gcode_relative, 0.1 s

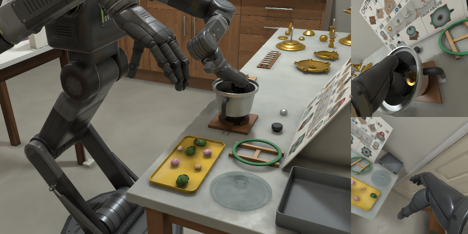R 424 -379 320, 0 0 -100, 100 0 0, 96, tips 15 -12 123, 21 106 124, 4 106 125, -13 107 122, -28 104 102. L 449 73 65, -2 7 -100, -92 -39 -1, 30, tips 15 -15 124, 15 -77 125, 6 -44 74, -10 -40 66, -22 -39 60. Base. Camera 766 -984 584, -40 80 -46, 90 44 -3

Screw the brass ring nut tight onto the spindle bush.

T2 G91 G1 X0.1 Y0.1 Z0.3 A0.0 B0.0 C-2.0 S23.8
T2 M100 (thumb) 0.0 1.6 0.0
